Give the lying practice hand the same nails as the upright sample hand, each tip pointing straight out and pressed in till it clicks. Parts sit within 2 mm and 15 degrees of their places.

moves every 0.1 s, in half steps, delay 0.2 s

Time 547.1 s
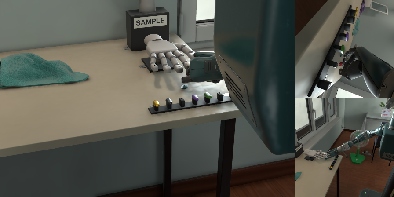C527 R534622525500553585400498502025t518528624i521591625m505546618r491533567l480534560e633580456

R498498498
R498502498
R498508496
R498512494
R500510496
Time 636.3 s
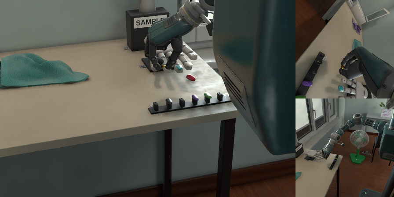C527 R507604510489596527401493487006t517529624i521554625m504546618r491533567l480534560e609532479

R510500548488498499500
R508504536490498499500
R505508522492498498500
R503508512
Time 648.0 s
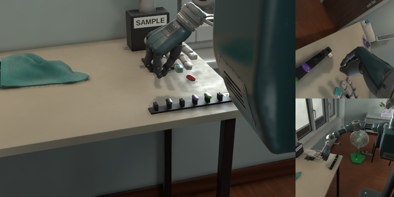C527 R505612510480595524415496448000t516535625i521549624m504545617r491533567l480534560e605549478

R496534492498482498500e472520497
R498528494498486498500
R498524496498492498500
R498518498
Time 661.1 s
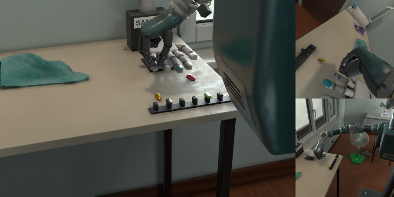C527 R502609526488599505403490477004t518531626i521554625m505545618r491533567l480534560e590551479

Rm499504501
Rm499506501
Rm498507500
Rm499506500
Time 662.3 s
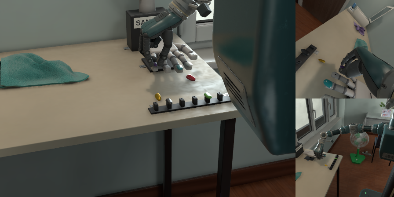C527 R502609526489599504403490477003t518531625i521554625m505542618r491533568l480534560e590551479

Rm498509501
Rm497512500
Rm499512500
Rm501505500
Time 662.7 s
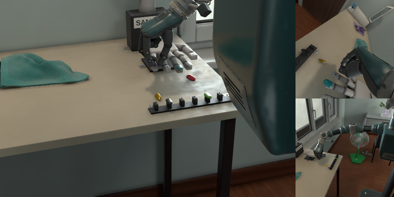C527 R502609526489599504403490477005t518531625i521554625m504547618r491533567l480534560e590551479

Rm502496500
Rm501492500
R498500498
R498500500
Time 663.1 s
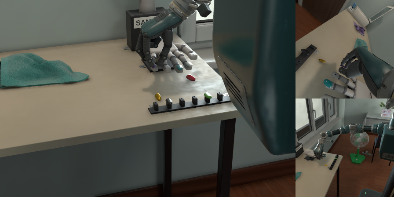C527 R502609526489599504403490477008t518531625i521554625m504553618r491533568l480534560e590551479

R498500500m500498500
R498500500
R496500500
R498502500m501500500
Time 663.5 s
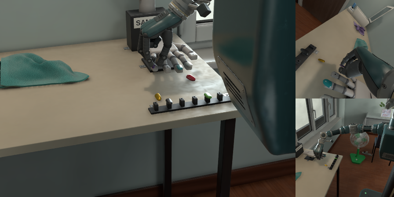C527 R502610526489599504403490477005t518531625i521555625m504546618r491533568l480534560e589551479

Ri500499501
R500500498
Ri500497500
Ri500497498
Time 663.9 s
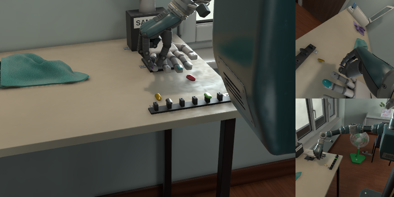C527 R502610527489599504403490477005t518531625i521555626m505546618r491533568l480534560e588552479

Ri500500499
R500500498502502498500i500504500
R500502500504506494500i500503499
R500502500504510492500i500501499m499500500e498484502
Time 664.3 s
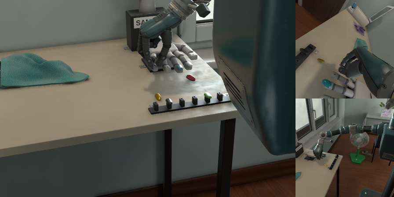C527 R502610527489599504403490477004t518531625i521554625m505546618r491533568l480534560e588552478

R498500500502514494500t501500500i500498500
R498498500498516496500
R496500500496520496500
R494498500498524496500
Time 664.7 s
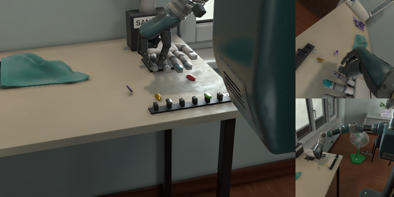C527 R502610527494600506401495485005t519531625i521556625m504546618r491533568l480534560e589549479

R494498500498526494500t499500500
R494498500496526496500
R494500500496526496500e494480502
R496500500496524496500
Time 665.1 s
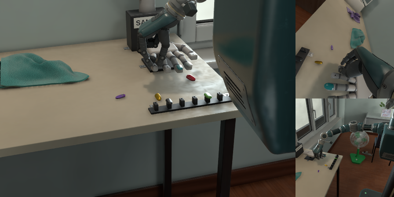C527 R502610528498600503400498503005t518531626i521555626m504546618r491533568l480534560e590546479

R496498500496522496500
R498498500498518498500
R498498500498514498500
R498500500498510498500
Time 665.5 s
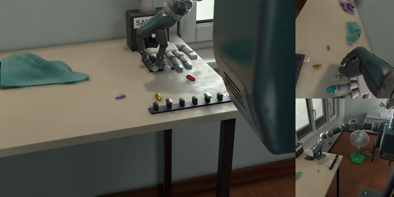C527 R501610528501600500402501521005t518531626i521555626m504546618r491533568l480534560e589542480

hold
hold
hold
R502488494506498500500
R503474490512492499500
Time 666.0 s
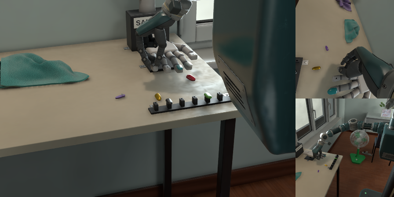C527 R501610529501600498403502526005t518531625i521555626m504546618r491533568l480534560e589541480

R511466485520486499500
R523468479526480499500
R537472474530476498500e558460497
R549480472528476499500e568464493
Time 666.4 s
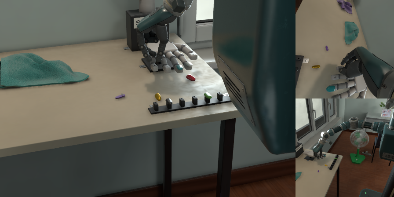C527 R501607528501600505403500522005t518531625i521555626m504546618r491533568l480534560e593536480

R559490475528476501500e572478490
R567500481528474503500e581496486
R571508484526474503500e583508482
R572516490526474505500e583522478
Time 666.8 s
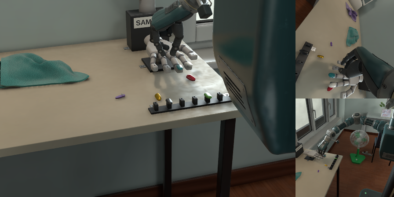C527 R512601523499596529400498503005t518531625i521555626m504546618r491533568l480534560e607528479

R568524497526474507500e581538474
R564530503526474507500e571552472
R559538509526474507500
R551542515526474509500
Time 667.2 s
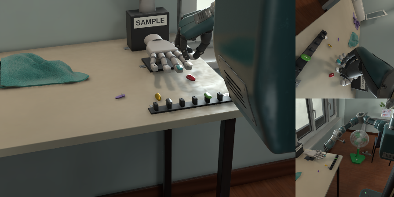C527 R528604522488587547402495483005t518531625i521555626m504546618r491533568l480534560e625532474

R545546522529476513500
R537546526529476515500
R529542529529478513500
R521536525527482513500
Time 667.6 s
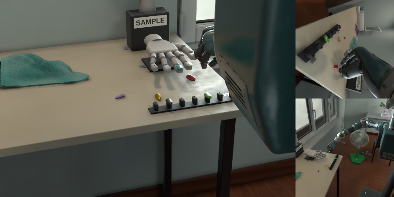C527 R539612527472575560407494464005t518531625i521555626m504546618r491533568l480534560e638550466

R511526519523488511500
R507518514516492507500
R500508506508496504500
hold
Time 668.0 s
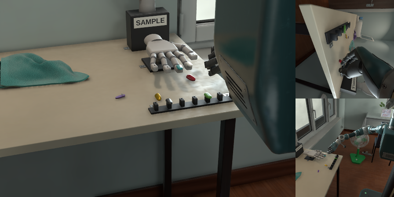C527 R544620533458560568412494452005t518531625i521555626m504546618r491533568l480534560e640570458

R498498498502500500500
hold
R500498498
Rt498475501i499518503m501494487r500505496l499504498
Rt497460498i496541501m502495461r499507499
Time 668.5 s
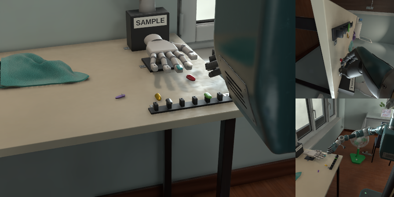C527 R544621534456556570413494450005t518531625i521555626m504546618r491533568l480534560e639573457

Rt498462497i496540500m501499460
Ri495529496l500501501
Rt500491498i497516496
Rm500501498
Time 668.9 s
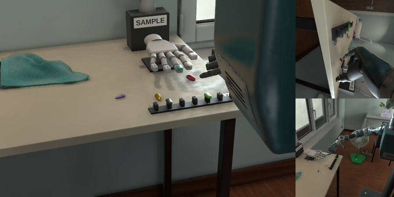C527 R545621534456556570413494450054t515497625i518590628m506540582r490539566l479538558e639573457

hold
hold
hold
R490506506508492496500
R481514515514486491500
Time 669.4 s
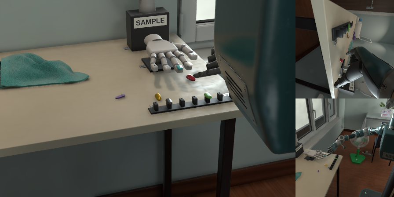C527 R545621534456556570413494450072t515488623i515606624m506543574r490540567l479539559e639573457

R471516523516482491500
R465512530516482495500
R466508532512486497500
R467504530508490498500
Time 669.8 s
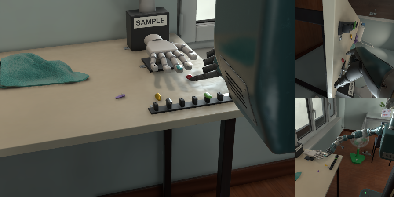C527 R541624538452553570418502443072t515488623i515606624m506543574r490540567l479539559e633575459

R477500525506494498500
R489500517
R502498508500502498500
R508498502498504498500e504490506
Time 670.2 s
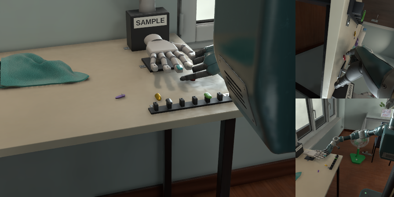C527 R534625544447549569423508436072t515488623i515606624m506543574r490540567l479539559e622577463

R516498497494506494500
R524496495492510492500
R530496492490514491500
R534496492486518491500
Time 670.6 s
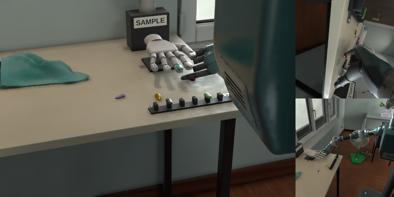C527 R536625546450552570422508438072t515488623i515606624m506543574r490540567l479539559e623575464

R534496492486518491500
R534498492486516491500
R528498493488512491500
R522498495490510493500
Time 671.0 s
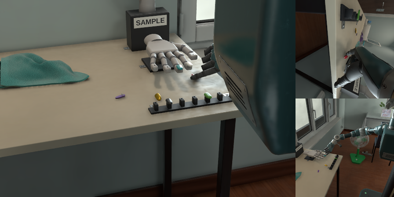C527 R544625545462561569416508447072t515488623i515606624m506543574r490540567l479539559e630570464

R514498495494508496500
R506496498496504498500
R502498496
hold
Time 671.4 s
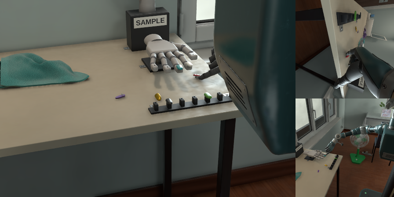C527 R549625544471568567412508453072t515488623i515606624m506543574r490540567l479539559e633566464

hold
hold
hold
hold
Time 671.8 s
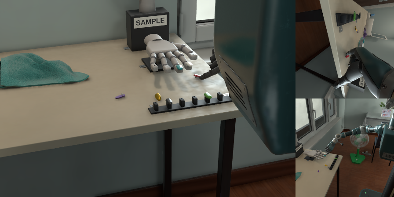C527 R550625543471569566412508454072t515488623i515606624m506543574r490540567l479539559e633565464

hold
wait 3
R498496494500498500500t500504501i500496501
R495494490500496500500t500509502i500491502e500496502
R494494490502494502500t500512501i500488501e498498502
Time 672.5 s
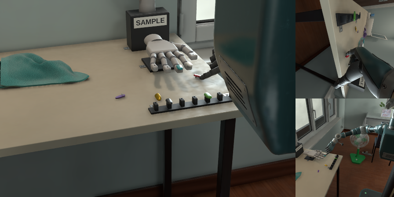C527 R550625543471569566412508454072t515488623i515606624m506543574r490540567l479539559e633565464

R492496492502492502500t500512500i500486496
R488498495500490502500t500510495i500488492
R484500495500490504500t499510489i500488485
R484500495500488504500t501512483i501489486
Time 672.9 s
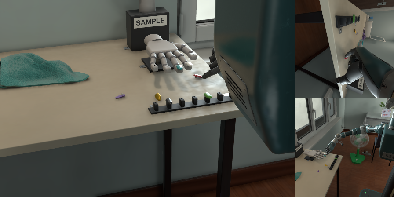C527 R549624542468568566414507450052t515500625i515591625m506543574r490540567l479539559e633565464

R484500495500488502500t501510486i501490491
R482502497500488502500t501511492i501497497
R480502499500486504500t500503497i501497499
R482502499500486504500t500505500i500497500
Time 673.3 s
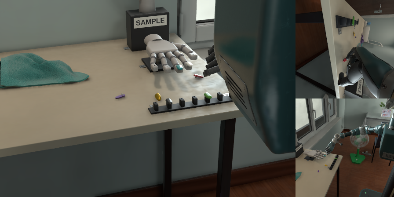C527 R545624541461567563418505443030t517515609i516576608m506543574r490540567l479539559e630567465

R482502499502486504500t500505499i501492498m500500499r500500498
R482504499502486502500t499500500i500499500m501500500r500500499
R480502499500488502500t500501499i500497499
R480502499500488504500t501511497i502490496m500500498r500501498l500501498
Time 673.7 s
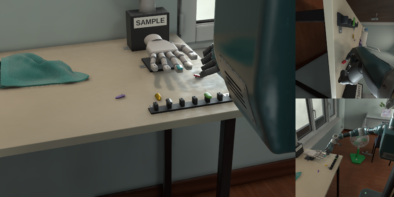C527 R541625542452566558425504434020t516522607i517571607m506543574r490540566l479539559e625570466

R480502499500486504500t501501500i500500501m499500500r500500501l500500501
R482502499500486502500i499505502m500500501r500500501l500500501
R482500499502488502500
R484502499502490504500m500500501
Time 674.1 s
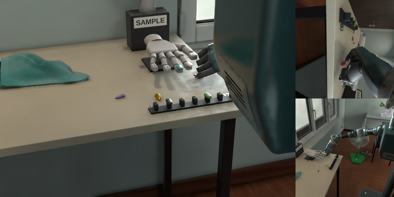C527 R537626542445564553431502427010t517528605i518564605m506543573r490540565l478539558e618572468

R484502497500490504500
R488502497500492502500
R488500499500492500500
R492500498500494500500
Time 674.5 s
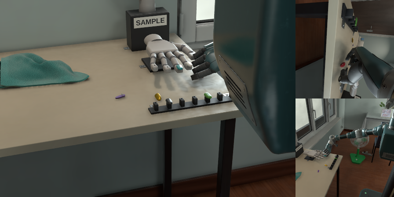C527 R534627542440563550437501422019t517523606i517571608m506543574r490540566l478539560e611572470

R494500498
hold
R498498496
hold
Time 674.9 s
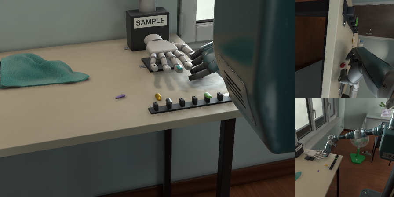C527 R531627542437562546441501419020t517523606i517571608m506543574r490540566l478539560e607572471

hold
R496504498502498504500
R494506498505498510500
R492508496507500512500
R492506496508500510500
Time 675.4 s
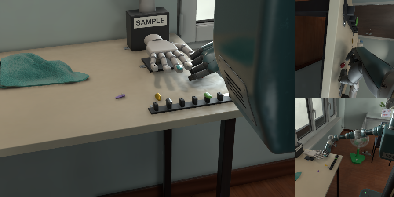C527 R531627542436561546442501419020t517523606i517571608m506543574r490540566l478539560e607572471

R494502494
R495500490500500498500
R499500486496500492500t500499501
R499500484493500490500r500501501
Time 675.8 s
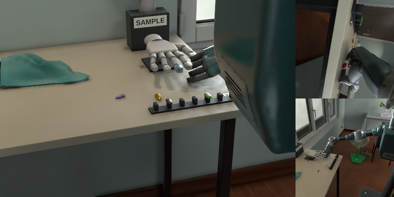C527 R530628542432555549442500419020t516523606i517571608m506543574r490540566l478539560e606575469

R499500486493500490500
R497500488493500490500t501500500
R497500490t502500500
Rr500502502
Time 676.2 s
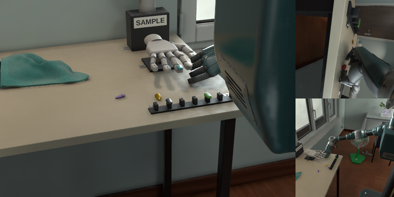C527 R531629540435560547442500419020t515522607i517571608m506543574r490539565l478539560e608574469

hold
hold
R498500500500492500500t503500500
R500500506500484502500
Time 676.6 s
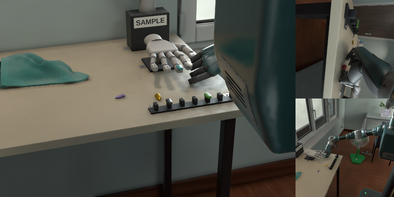C527 R531629540436562545442499419020t516522606i517571608m506543574r490540565l478539560e608574470

R502500508502482500500
R502502506500486500500r500501501
R502500502500492500500t502498501r500499500
Rr500499499
